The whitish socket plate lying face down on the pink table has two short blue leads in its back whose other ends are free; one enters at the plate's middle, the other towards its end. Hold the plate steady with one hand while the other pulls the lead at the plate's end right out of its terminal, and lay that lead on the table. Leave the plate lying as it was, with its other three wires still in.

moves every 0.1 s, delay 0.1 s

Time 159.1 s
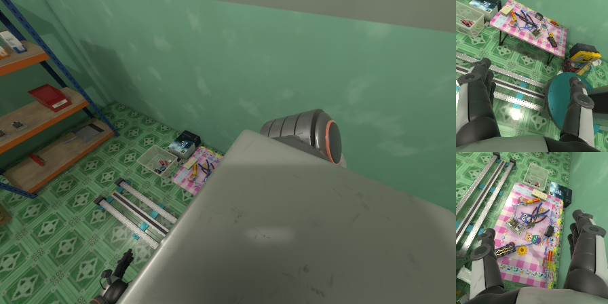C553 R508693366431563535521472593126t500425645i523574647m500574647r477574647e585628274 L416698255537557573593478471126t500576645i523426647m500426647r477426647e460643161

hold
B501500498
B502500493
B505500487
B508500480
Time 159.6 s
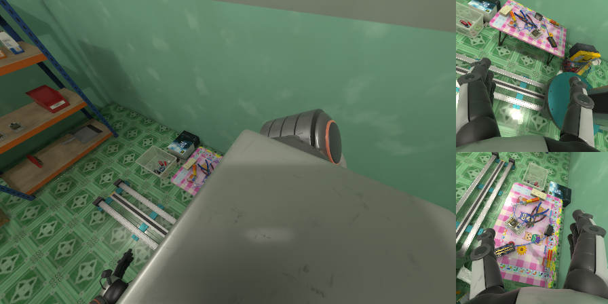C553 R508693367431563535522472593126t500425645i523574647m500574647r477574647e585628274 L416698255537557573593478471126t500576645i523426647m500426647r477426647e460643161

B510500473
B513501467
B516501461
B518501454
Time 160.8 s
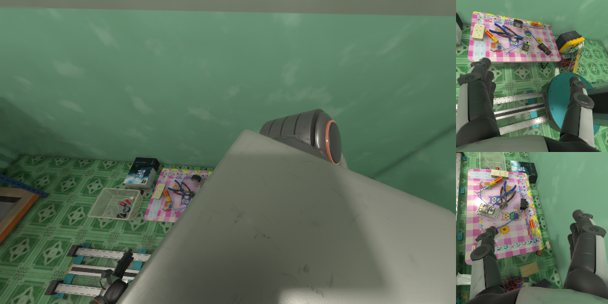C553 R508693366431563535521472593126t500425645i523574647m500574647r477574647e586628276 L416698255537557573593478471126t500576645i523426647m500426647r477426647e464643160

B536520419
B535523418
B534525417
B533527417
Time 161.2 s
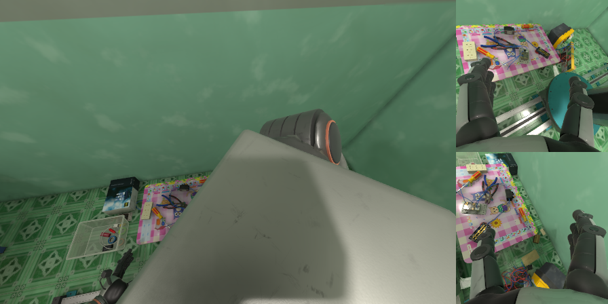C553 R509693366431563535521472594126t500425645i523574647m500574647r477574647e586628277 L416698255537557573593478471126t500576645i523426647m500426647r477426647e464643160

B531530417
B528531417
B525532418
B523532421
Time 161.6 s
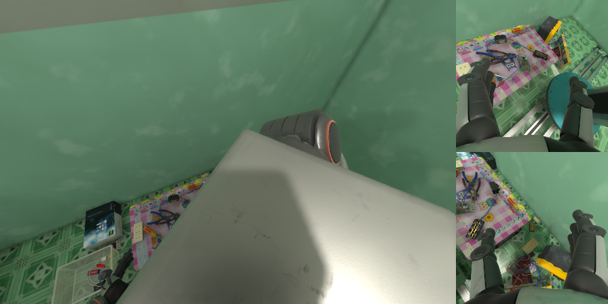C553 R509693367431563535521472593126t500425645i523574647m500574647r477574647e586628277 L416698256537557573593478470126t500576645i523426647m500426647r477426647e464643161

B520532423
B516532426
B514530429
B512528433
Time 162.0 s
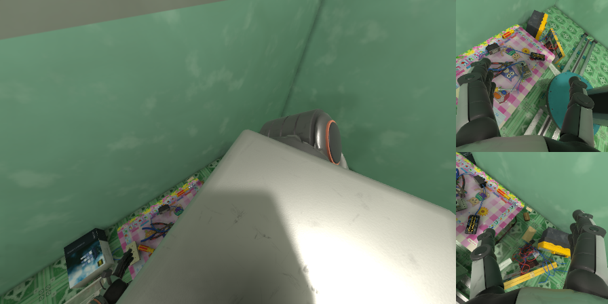C553 R509693367431563535521472593126t500425645i523574647m500574647r477574647e585628277 L416698256537557573593478470126t500576645i523426647m500426647r477426647e463643161

B509527437
B506525441
B505522446
B504519452
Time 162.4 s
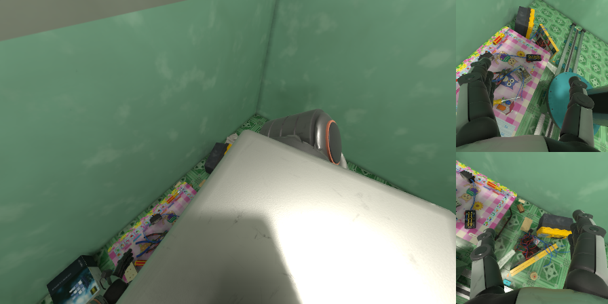C553 R509693367431563535521472593126t500425645i523574647m500574647r477574647e585628277 L416698256537557573593478470126t500576645i523426647m500426647r477426647e462643162

B502516458
B501514464
B501511471
B501509477
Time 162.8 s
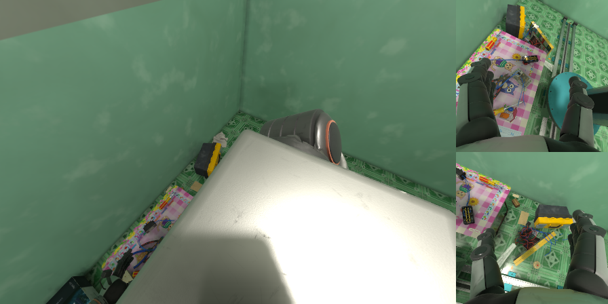C553 R508693367431563535522472593126t500425645i523574647m500574647r477574647e585628275 L416698255537557573593478471126t500576645i523426647m500426647r477426647e461643162

B500506483
B500504490
hold
hold
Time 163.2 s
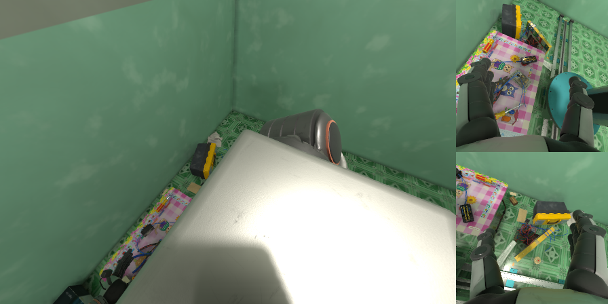C553 R508693367431563535522472593126t500425645i523574647m500574647r477574647e585628274 L416698255537557573593478471126t500576645i523426647m500426647r477426647e460643162

hold
hold
hold
R500502500 L500502500
R500507500e500507500 L500507500e500507500
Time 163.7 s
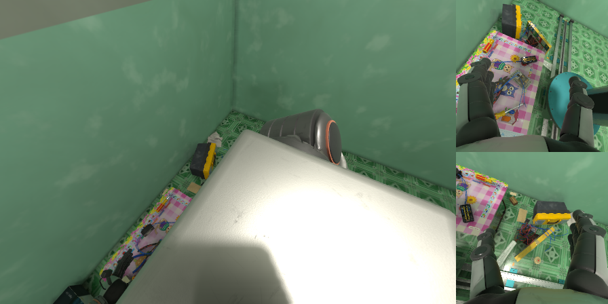C553 R508693366431563535522472593126t500425645i523574647m500574647r477574647e585628274 L416698255537557573593478471126t500576645i523426647m500426647r477426647e460643161

R500513500e500514500 L500513500e500514500
R500518500e500519500 L500518500e500519500
R500523500e500520501 L500523500e499520501
R500525500e500521501 L500525500e499521501
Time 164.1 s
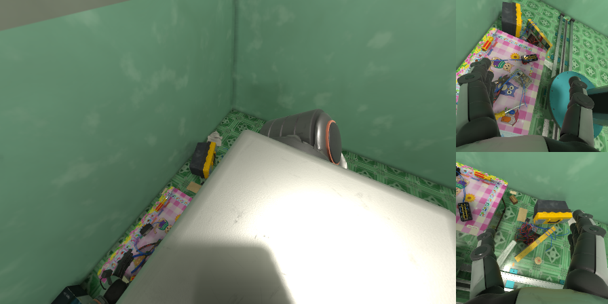C553 R509694366431563535522472593126t500425645i523574647m500574647r477574647e585628274 L416699255537557573593478471126t500576645i523426647m500426647r477426647e460643162

R500523500e500521501 L500523500e500521501
R500521500e500521500 L500521500e500521500
R500521500e500521500 L500521500e500521500
R500520500e500521500 L500520500e500521500
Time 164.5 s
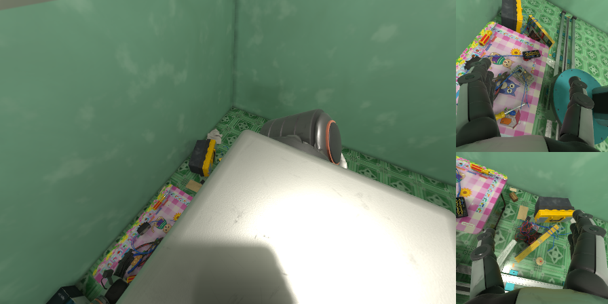C553 R508695366431563535522472593126t500425645i523574647m500574647r477574647e585628274 L416700255537557573593478471126t500576645i523426647m500426647r477426647e459643162

R500520500e500521500 L500520500e500521500
R500522500e499521500 L500522500e500521500
R500521500e500521500 L500521500e500520500
R500520500e500520500 L500520500e500520500
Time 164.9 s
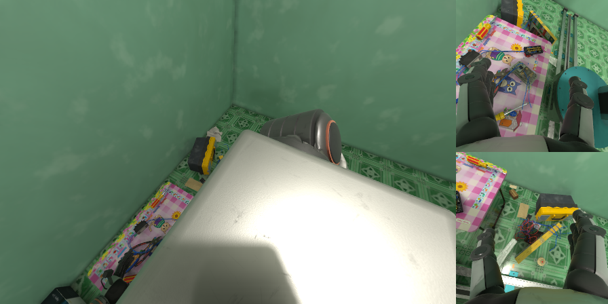C553 R508695366431563535522472593126t500425645i523574647m500574647r477574647e585628274 L416700255537557573593478471126t500576645i523426647m500426647r477426647e459643162

R500519500e500520500 L500519500e500520500
R500520500e500520500 L500520500e500520500
R500519500e500520500 L500519500e500520499
R500515500e500520498 L500516500e501520498
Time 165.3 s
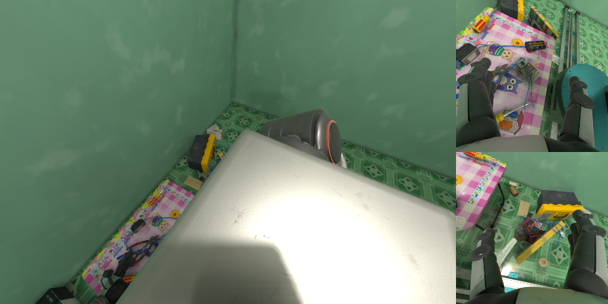C553 R508695366431563535522472593126t500425645i523574647m500574647r477574647e585628274 L416700255537557573593478471126t500576645i523426647m500426647r477426647e459643162

R500510500e501515498 L500510500e501516498
Re501507499
hold
hold
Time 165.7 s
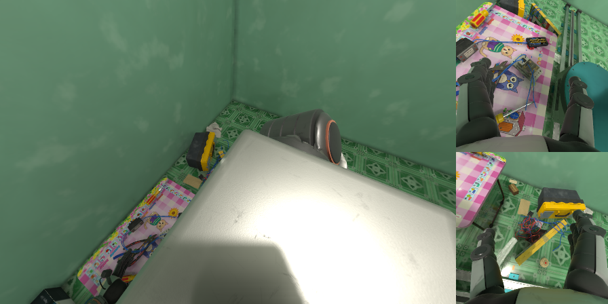C553 R508693366431563535522472593126t500425645i523574647m500574647r477574647e585628274 L416698255537557573593478471126t500576645i523426647m500426647r477426647e460643161

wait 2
Li500497499r500497499
Li500489495r500489495
Li500480489r500480489
Li500481489r500481489
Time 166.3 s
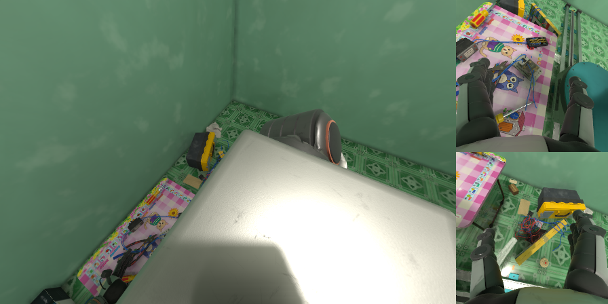C553 R508693366431563535522472593126t500425645i523574647m500574647r477574647e585628274 L416698255537557573593478471126t500576645i523423645m500426647r477423645e460643161

Li500484489r500484489
Li500488491r500488491
hold
hold
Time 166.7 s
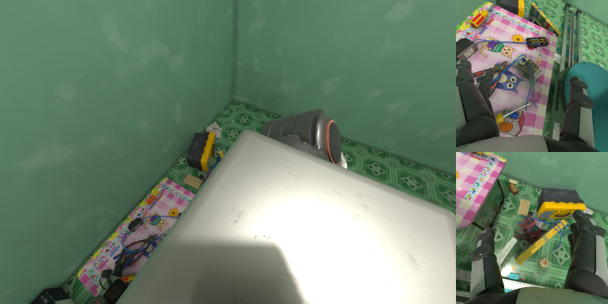C553 R508693366431563535522472593126t500425645i523574647m500574647r477574647e585628274 L416698256537557573593478471126t500576645i523401632m500426647r477401632e460643161

hold
Ri500503499r500503499
Ri500512495r500512495
Ri500518491r500518491
Ri500518490r500518490
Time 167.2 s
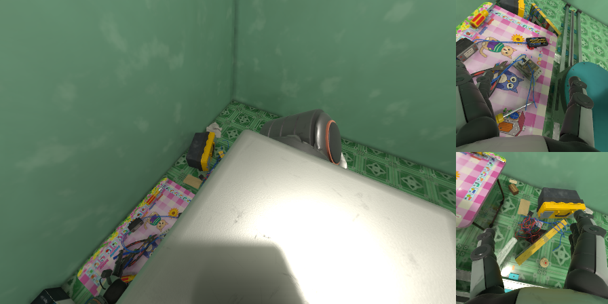C553 R508693366431563535522472593126t500425645i523577645m500574647r477577646e585628274 L416698256537557573593478471126t500576645i523397629m500426647r477397629e460643161

Ri500518487r500518487
Ri500513490r500513490
hold
Ri500504496r500504496
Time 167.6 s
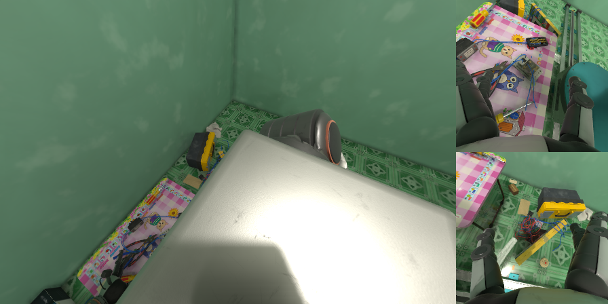C553 R508693366431563535522472593126t500424645i523598633m500574647r477598633e585628274 L416698256537557573593478471126t500576645i523397629m500426647r477397629e460643161

Rt500501500i500502498m500499500r500502498 Lt500499500m500501500
R495501494499499500500t500507500m500494500 L501500501499501501500t500493500m500507500
R488502486497497499500t500512500m500488500 L502501502498502501500t500488500m500512500
R480504478496494498500t500511500m500489500 L503502503497502502500t500489500m500511500
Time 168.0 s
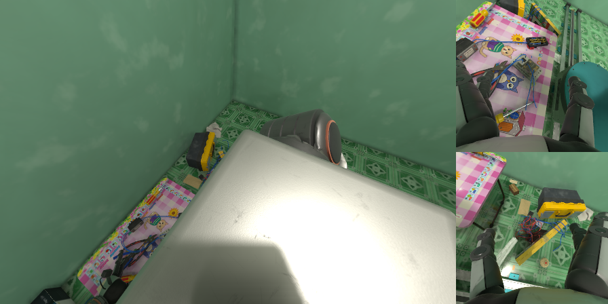C553 R508693365430563534521472594126t500426645i523600632m500572647r477600632e585628274 L416698256537558573593478470126t500574645i523397629m500428647r477397629e459643161

R474506471494492498500t500510499m500490499 L504502504495502503500t500491499m500511499
R471506469494492498500t500507499m500489499 L504502505495503504500t500493500m500511500
R470506469494491498500t500506500m500496500 L504503506495504504500t500494500m500511500
R471506468494491498500t500506500m500495500 L505503505495503504500t500494500m500512500
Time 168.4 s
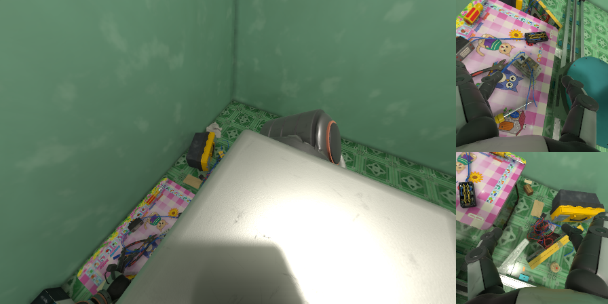C553 R497696353430567522510479597100t500439645i523600632m500557647r477600632e581630272 L418699257537564568593480468100t500561645i523397629m500443647r477397629e459643163

R471507468494491498500t500499501m500496501 L506503505495503504500t500493499m500512500
R471506469495491498500t500504501i500501499m500483500r500501499e485507499 L505503505495503504500t500492499m500512500
R471506469495490498500t500500499i500503497m500499500r500503497e484507499 L504503505495503504500t500492499m500512500
R471507468496490498500t500504499 L505503505496503504500t500491500m500512500
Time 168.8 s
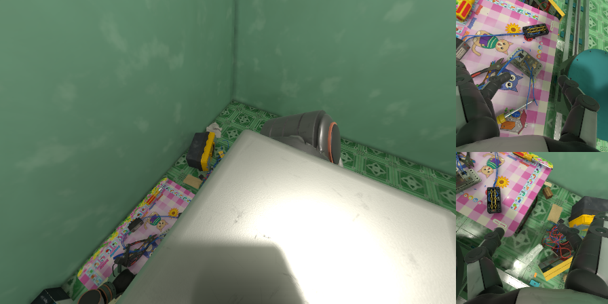C553 R484699339430571507496487599090t500441646i523600632m500549647r477600632e576632271 L420701259536571561592483465079t500554645i523397629m500457647r477397629e459643165

R471507468496490497500t500501499 L505502505496503504500t500491500m500512500
R471506469496489497500t500503500 L505502506495503505500t500490500m500512500
R471506468497489498500 L505503506495503505500t500491500m500512500
R471506468497489498500 L505503505496503505500t500490500m500512500
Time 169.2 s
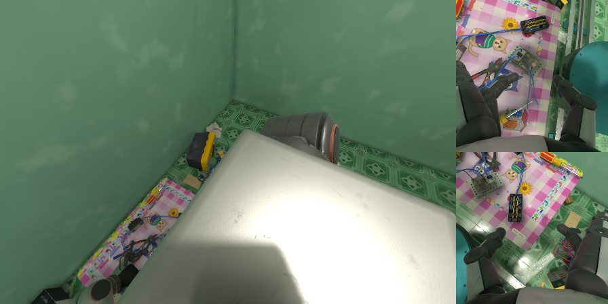C553 R471702325433573491480494598089t500444645i523599632m500551647r477599632e568636271 L422702262534577554591487462056t500545645i523397629m500471647r477397629e459644167

R471506468497489498500 L505503504496503505500t500488500m500511500
R471507468498489497500 L505503505496503505500t500488500m500505500
R470506468499489497500 L505503506496502505500t500488500m500504500
R470506468499489498500 L505503505496502506500t500488500
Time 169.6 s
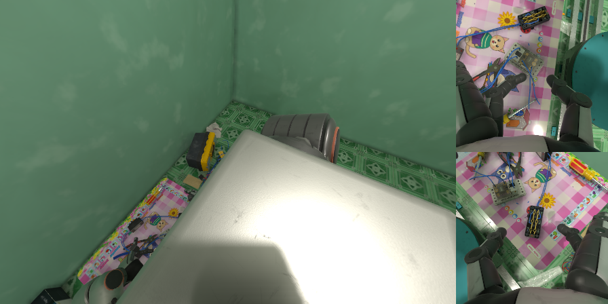C553 R458705310438575478464498593088t500446645i523599632m500552647r477599632e560639273 L424704264530583548590491458032t500533645i523397629m500483647r477397629e459644170

R471506469500489498500 L506503505497503506500t500488500
R471506468500489498500 L505503505497503505500t500498500m500504499
R470506468501489498500e471504498 L505503505497502505500t500493497i500502502m500514494r500502502
R475505473501491498500 L504502504497502505500t500497500i500501500m500500499r500501500
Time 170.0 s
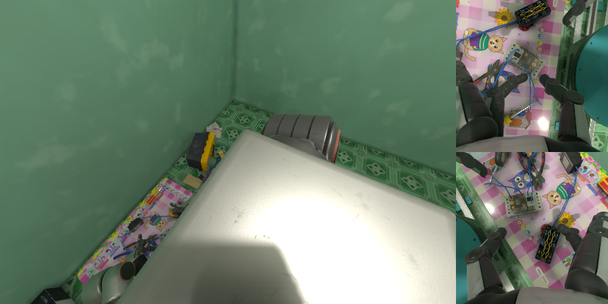C553 R445708296445577468449500586088t500446645i523599632m500552647r477599632e549642274 L426705266525587542589496455018t500521645i523397629m500486647r477397629e460644172

R482503480501493498500 L503502503498501504500t500495499m500504499
R490502488500496499500 L502501502t500489496i500502502m500511495r500502502
R496501495 L501500501500500501500t500501501m500495502
Lt500501502i500496496r500496496
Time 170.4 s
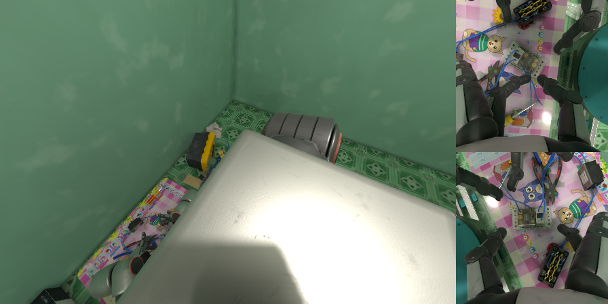C553 R437709286451579463440500580088t500446645i523599632m500552647r477599632e541643273 L427706267521590539589499454005t500516644i523401633m500493644r477401633e461645173

Lt500502502
Lt500500501
R498505499 L501502500501501500500i500496496r500496496
R495511496 L501505501502501501500i500496496r500496496
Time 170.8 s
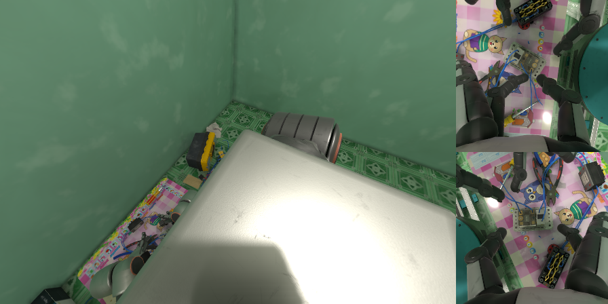C553 R437709286451579463440500580088t500446645i523599632m500552647r477599632e541643273 L427706267520590539589500454013t500516645i523401633m500486646r477401633e462645173

R492518493 L500508501503501502500
R490523492 L501509501505502502500
R489523492e488502505 L501510502506502502500
R491522492e491503511 L501511502506502502500i500496496r500496496
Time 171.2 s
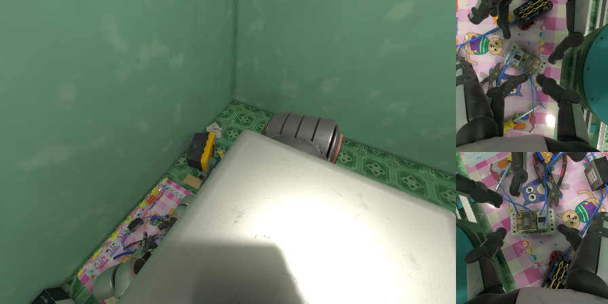C553 R433717283451578462440500580088t500446645i523599632m500552647r477599632e536643274 L428709268520588543587504451013t500516645i523402633m500486646r477402633e462644172

R493519493e492502511 L501511502506502502500
R494516495e491501506 L501511502505502502500
R495512496 L501509501505501501500
R496509497 L501506500504501501500i500496496r500496496
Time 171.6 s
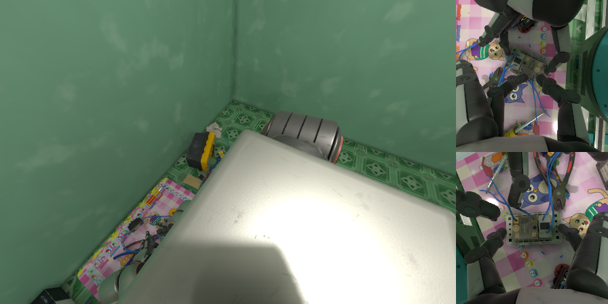C553 R430725280451579463440500580088t500446645i523599632m500552647r477599632e532644278 L428714269518585550586511449013t500516645i523402633m500486646r477402633e462644170

R498505499 L500503500
hold
hold
R500500500 L500500500i500494494r500494494
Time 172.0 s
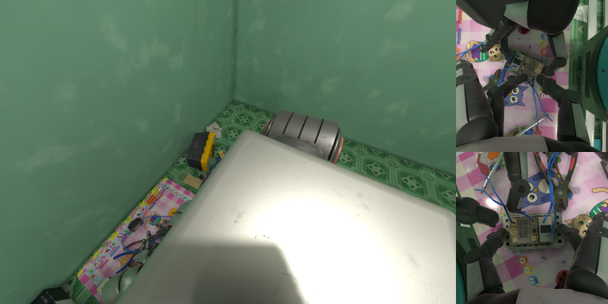C553 R429728280451579463440500580088t500446645i523599632m500552647r477599632e530644278 L428715269518583552585514449013t500516645i523402633m500486646r477402633e463644170

Rt500501500m500499500
Rt500507500m500494500 Li500496496r500496496
Rt500512500m500488500 Li500496496r500496496
Rm500488500
Rt500508500m500488500 Li500496496r500496496
Rt500493500m500499500
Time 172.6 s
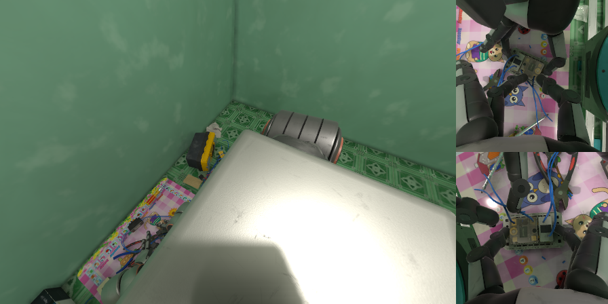C553 R429728280451579463440500580071t500454645i523599632m500542647r477599632e530644278 L428715269518583552585514449013t500516645i523402633m500486646r477402633e463644170

Rt500501500i500502498m500489499r500502498
Rt500514499i500499500m500474495r500499500
Rt500526496i500497503m500460487r500497503 Li500496496r500496496
Rt500527496i500495504r500495504
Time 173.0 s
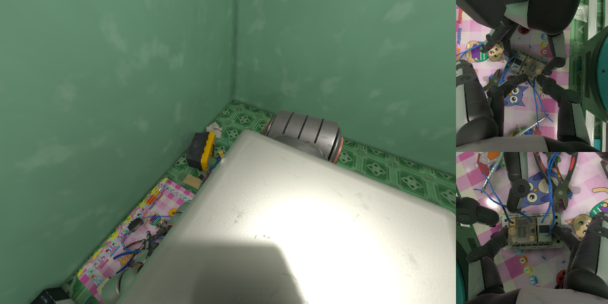C553 R429728280451579463440500580067t500452645i523598633m500537647r477598633e530644278 L428715269518583552585514449013t500516645i523402633m500486646r477402633e463644170

Rt500531494i500495503m500459486r500495503
Ri500495503r500495503
Ri500495503r500495503 Li500494494r500496496
Ri500493504r500493504
Li500496496
R500502500i500493504m500458485r500493504 Li500496496
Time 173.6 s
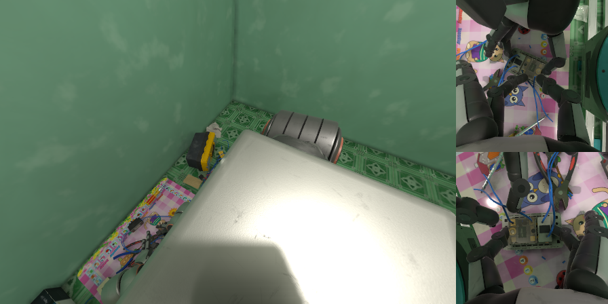C553 R429728280451579463440500580065t500454645i523587641m500537646r477587641e530644278 L428715269518583552585514449013t500516645i523401632m500486646r477402633e463644170

R500504500i500494503r500494503 Lr500496496
R500506500 Li500496496
R500508500
R501508500i500497501r500497501
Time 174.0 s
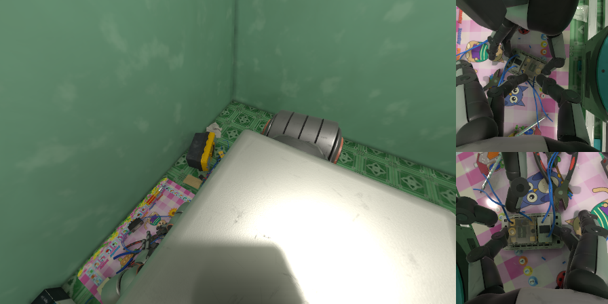C553 R428728280450578463440500580065t500454645i523580644m500537646r477581644e529644278 L428715269518583552585514449013t500516645i523402633m500486646r477403634e462644170

hold
Li500496496r500496496
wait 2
R501508499 L500504500
R501509499 L502508499500501500500i500496496r500496497
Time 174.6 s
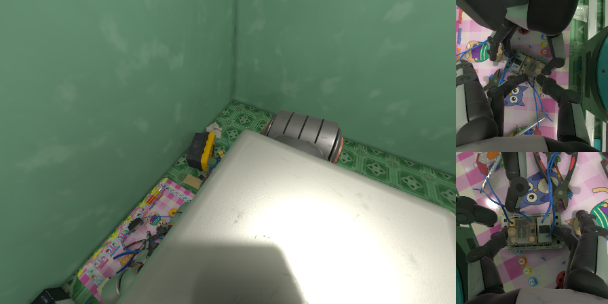C553 R428729280450578463440500580065t500454645i523578645m500536646r477580644e529644278 L428715269518583552585514449013t500516645i523402633m500486646r477403634e462644170

L502512499
R501509500 L501514499500501500500
L500512499500501500500r500496496
L499509500i500496496
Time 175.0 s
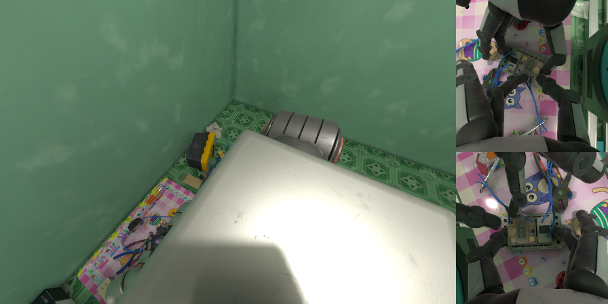C553 R428729280450578463440500580065t500453645i523578645m500536646r477580644e529644279 L429720269519583552584514448012t500516645i523402634m500486646r477401632e462644171

L499506500r500496497
Lr500498498
Lm500498501r500496496
Lr500498498
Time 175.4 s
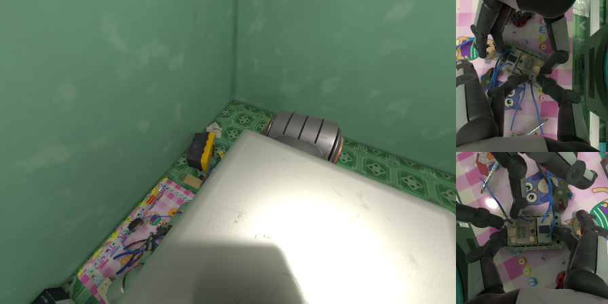C553 R428729280450578463440500580065t500453645i523578645m500536646r477580644e529644279 L428722269519583552584514448012t500516645i523403634m500487646r477399631e461644171

Lt500499500i500495495m500499501
Lt500495500m500504500
L500500501m500505500
Lt500495500m500505500
L500501501t500495500m500505500
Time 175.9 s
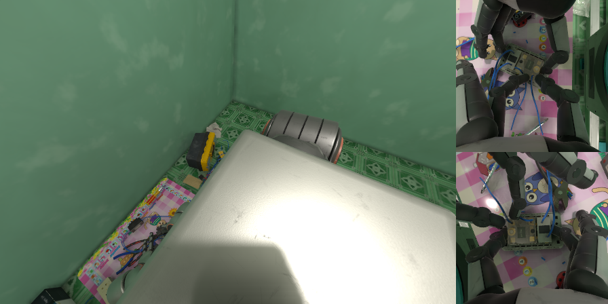C553 R428729280450578463440500580065t500453645i523578645m500536646r477580644e529644279 L428722269519583552584514448007t500513645i523402633m500489646r477397629e461644171

Lt500495500m500505500
Lt500495500m500505500
Lt500495500m500506500
Lt500494499m500507499
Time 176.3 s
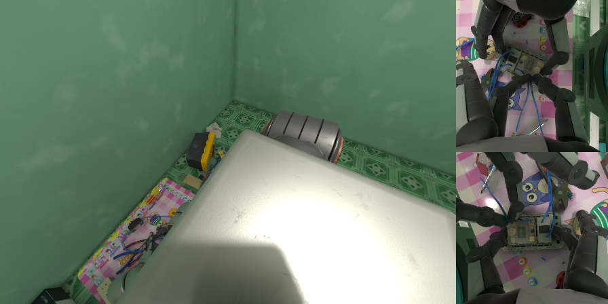C553 R428729280450578463440500580065t500453645i523578645m500536646r477580644e529644279 L429722269519583552584514448000t500509646i523402633m500493648r477397629e461644172

Lt500496499m500505498
Lt500485493i500497497m500521489r500504503
Lt500476487i500501500m500534478r500506505
Lt500472483i500503503m500540471r500506505
Li500504503r500506505
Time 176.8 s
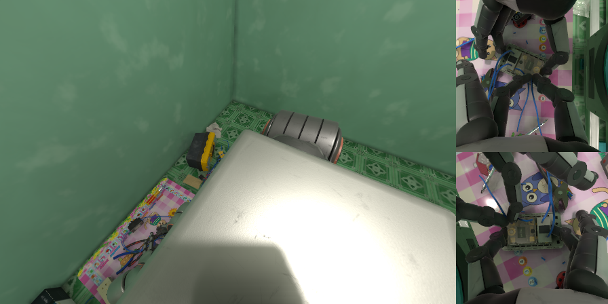C553 R428729280450578463440500580065t500453645i523578645m500536646r477580644e529644279 L429722269519583552584514448000t500508646i523404635m500494648r477400631e461644172

Li500503502m500537473r500506505
Li500504502r500507505
Li500505503r500507504
Li500506504r500507504
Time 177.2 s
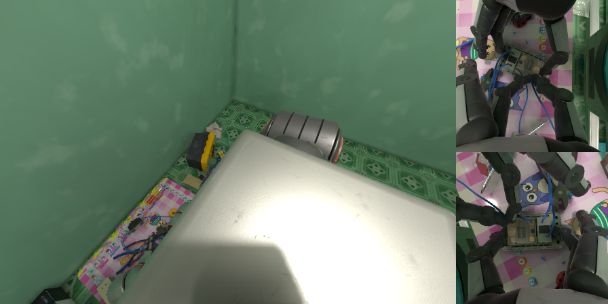C553 R428729280450578463440500580065t500453645i523578645m500536646r477580644e529644279 L429722269519583552584514448000t500506645i523409638m500496647r477407637e461644172

Li500507504r500507504
Lr500507504
Li500503501r500507504
Li500503501r500507503
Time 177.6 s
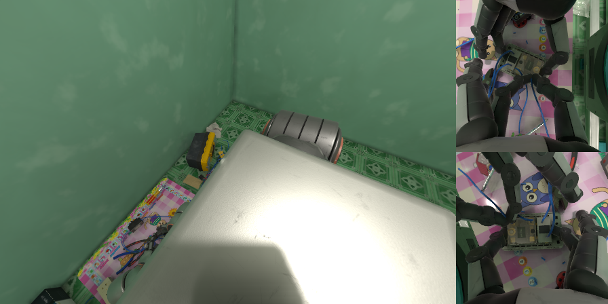C553 R428729280450578463440500580065t500453645i523578645m500536646r477580644e529644279 L429722269519583552584514448000t500507645i523417643m500496647r477416642e461644172

L499501501i500503501
Li500504502
hold
hold
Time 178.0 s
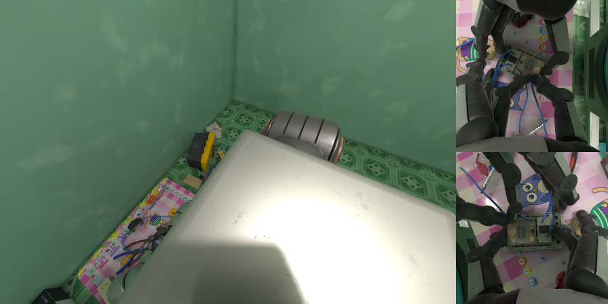C553 R428729280450578463440500580065t500453645i523578645m500536646r477580644e529644279 L429722269519583552584514448000t500507645i523420644m500496647r477422645e461644172

hold
Li500501500
L498489496
L494453483
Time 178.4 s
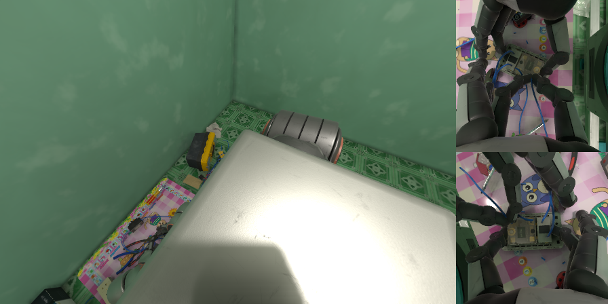C553 R428729280450578463440500580065t500453645i523578645m500536646r477580644e529644279 L428722269519583552584514448000t500507645i523422645m500496647r477423645e461644172

L492425474
L492429476
L493445482m500539471
L493460489t500473483m500541469
